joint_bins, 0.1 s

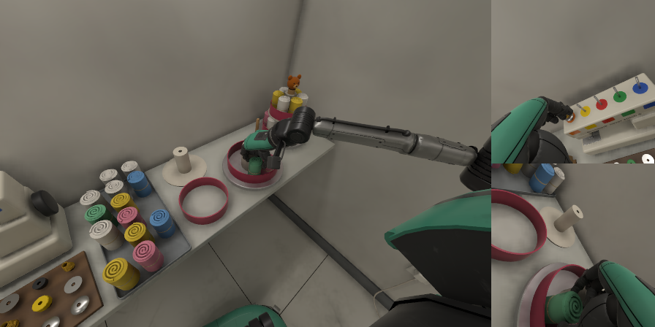R joints 62 75 -67 120 60 -49 9, 491 -250 95, 13 -17 -98, 79 62 0, 26, tips 15 18 124, 15 75 125, 6 43 69, -10 41 61, -21 39 56. L joints 113 105 -71 133 79 -97 54, 352 418 340, 1 0 -100, -86 -51 -1, 96, tips 15 12 123, 21 -106 124, 4 -106 125, -13 -107 122, -28 -104 102. Torso joints 240. Base. Head -24 39. Camera 134 -35 513, 62 -32 -72, -40 -91 5

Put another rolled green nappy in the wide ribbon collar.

131 129 131 130 133 123 127 86 128 125 128 128 132 128 128 128 129 128 129 129 128 128 128 128 128 128 128 128 128 128 255 128 128 128 128 128 128 128 128 128 128 128 128 128 128 128 128 128 128 128 128 128
